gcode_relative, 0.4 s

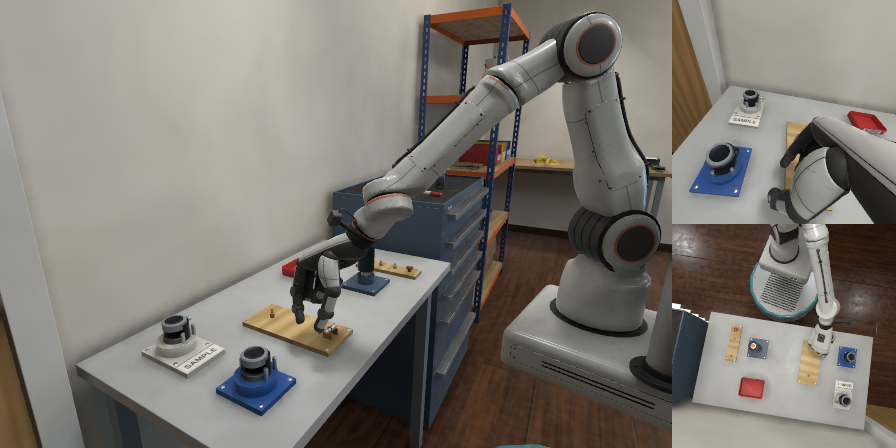R 489 415 874, -9 37 -93, 99 -7 -12, 22, tips 21 36 176, 22 97 178, 9 61 105, -14 57 94, -31 55 85. Base. Camera -38 898 1282, 66 -70 -28, -73 -68 -1

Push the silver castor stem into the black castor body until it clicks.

G91 G1 X13.1 Y-78.5 Z-13.0 A1.7 B-5.7 C9.6 S23.1
